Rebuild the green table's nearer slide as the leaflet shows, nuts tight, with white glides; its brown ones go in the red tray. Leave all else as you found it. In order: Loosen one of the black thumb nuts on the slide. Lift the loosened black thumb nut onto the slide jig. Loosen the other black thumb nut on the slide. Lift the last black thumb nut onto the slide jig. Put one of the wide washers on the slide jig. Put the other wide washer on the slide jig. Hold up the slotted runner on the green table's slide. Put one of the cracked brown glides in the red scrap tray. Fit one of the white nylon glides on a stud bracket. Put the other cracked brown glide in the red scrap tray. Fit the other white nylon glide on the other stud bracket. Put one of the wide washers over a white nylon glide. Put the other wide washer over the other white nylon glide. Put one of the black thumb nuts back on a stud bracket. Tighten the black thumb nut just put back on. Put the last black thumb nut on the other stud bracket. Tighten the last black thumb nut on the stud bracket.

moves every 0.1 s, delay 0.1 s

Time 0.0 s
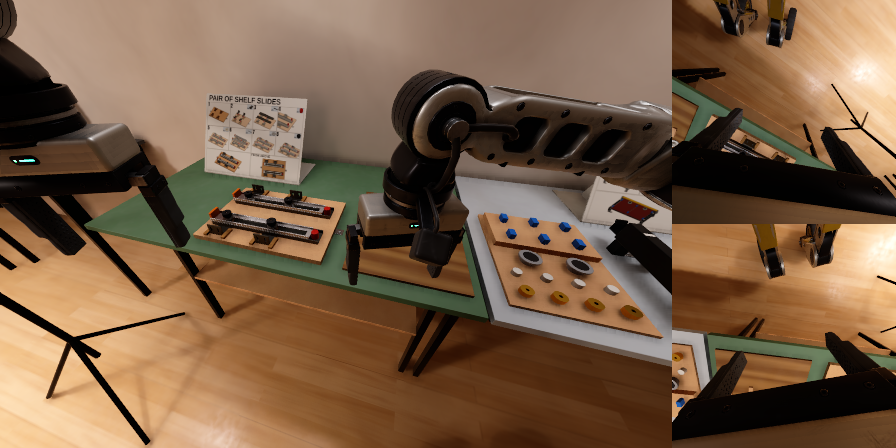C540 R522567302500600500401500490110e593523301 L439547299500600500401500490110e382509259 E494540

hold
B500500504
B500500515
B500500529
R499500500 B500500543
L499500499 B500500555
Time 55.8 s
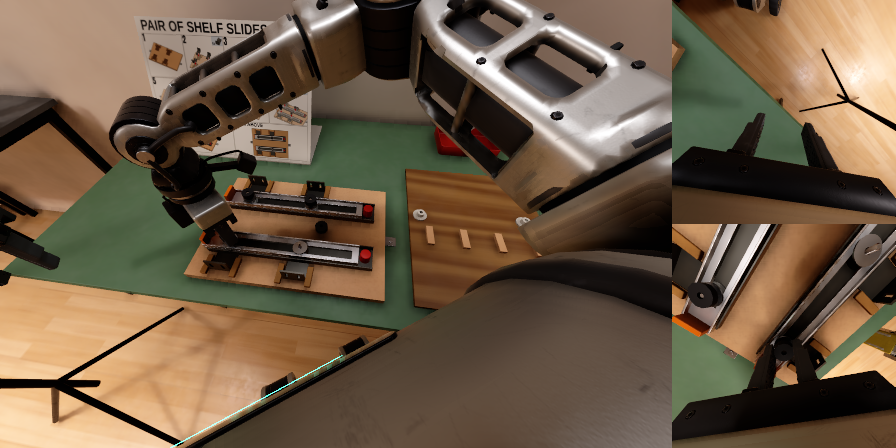C554 R450592309500600501569500428024e517515323 L384582286500600500409500458052e376522215 E475554

R500500500500453500500
R500500500500444500500
R500500500500444500500
R501500500500443500500
R501500500500443500500
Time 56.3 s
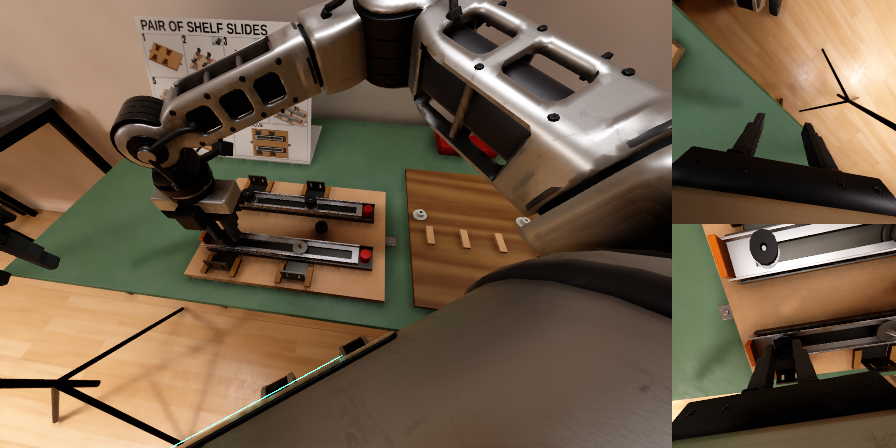C554 R450592309500600500600500504024e518518324 L384582286500600500409500458052e376522215 E475554

R501500500500443500500
R501500500500443499500
R501500500500443499500
R501500500500443500500
R501500500500443500500
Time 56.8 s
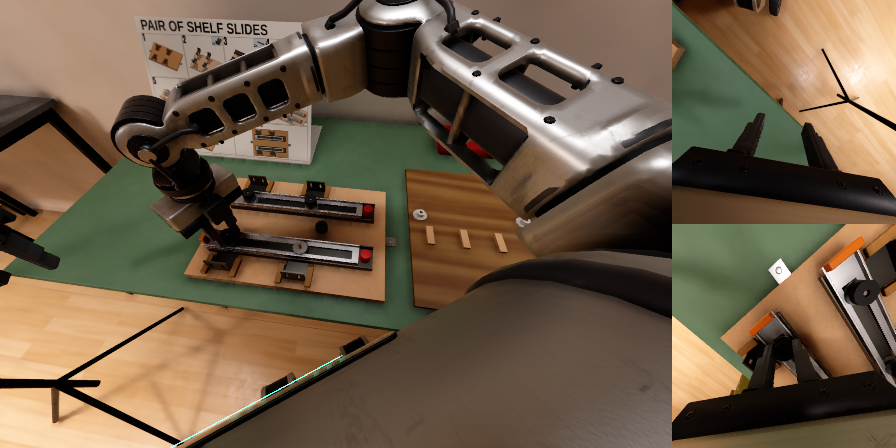C554 R450592309499600500546500589024e519521325 L384582286500600500409500458052e376522215 E475554

R501500500501443499500e500501500
R501500500501443499500
R501500500500443500500
R501500500500444500500
R501500500501444500500
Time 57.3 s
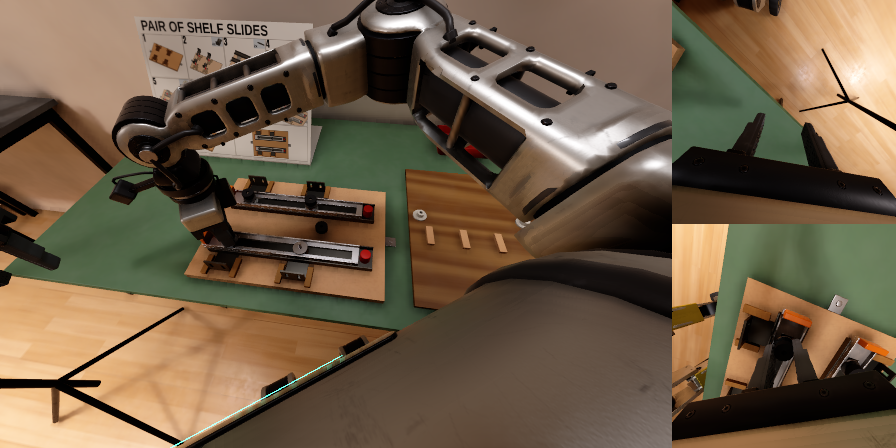C554 R450592309499600500446500584024e519523325 L384582286500600500409500458052e376522215 E475554

R501500500501443499500
R501500501501443499500
R501500501500443500500
R501500501500443500500
R500500500501443500500
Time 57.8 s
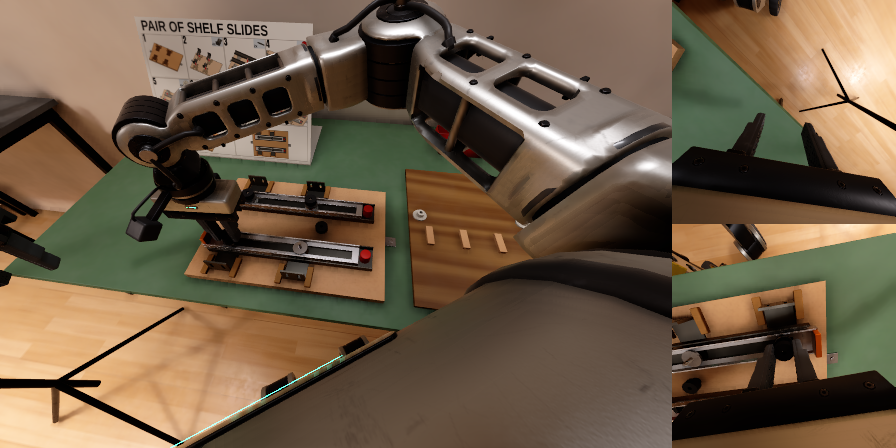C554 R450592309500600500400499496024e520524326 L384582286500600500409500458052e376522215 E475554

R500500500501443500500
R500500500500443500500e501497500
R500500500500443500500
R500500500500443500500
R500500500500447500510
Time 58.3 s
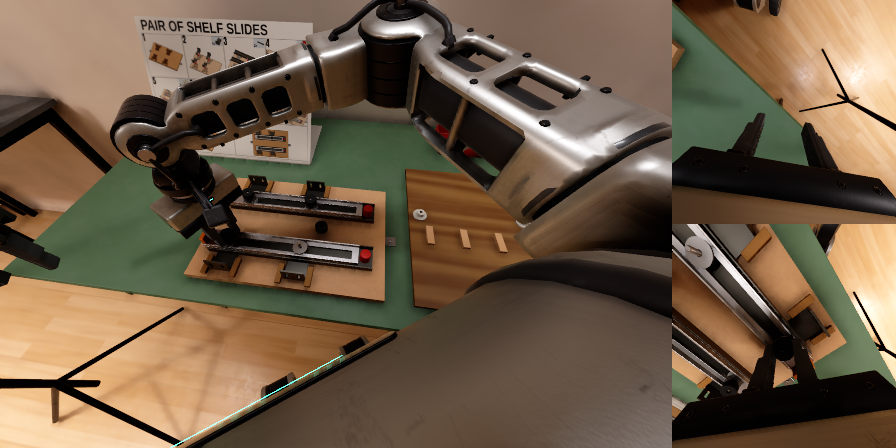C554 R450592309500600500454500411024e519524326 L384582286500600500409500458052e376522215 E475554

R500500500500467500508
R500500500500488500500
R500500500500498500500
R500500500500504500500
R500500500500523500500
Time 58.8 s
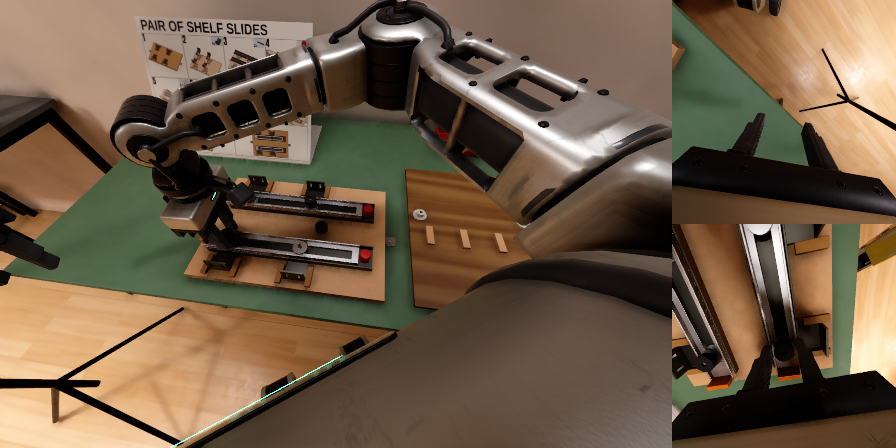C554 R450592309500600500492500400032e519525326 L384582286500600500409500458052e376522215 E475554

R500499500500544500500
R500499500500555500500
R500500500500557500500
R500500500500557500500
R500500500500557500500
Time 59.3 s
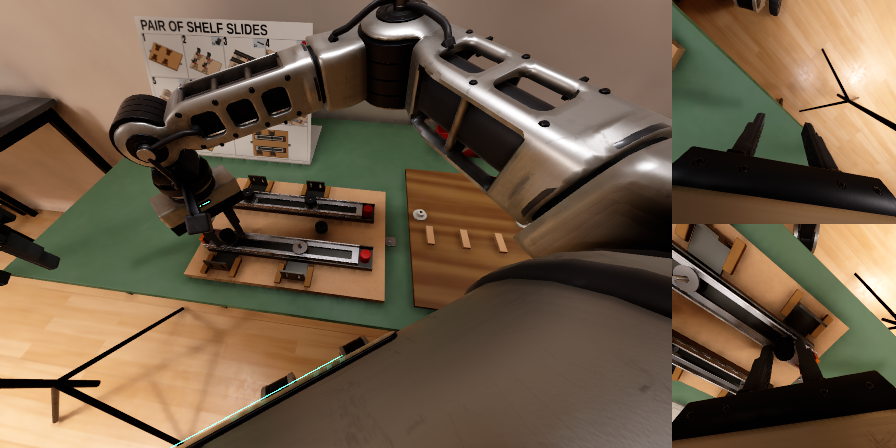C554 R450592309500600500420500440032e519525326 L384582286500600500409500458052e376522215 E475554

R500500500500557501500
R500500500500557501500
R500500500500556500500e498496499
R500500500500556500500
R500500500500557500500
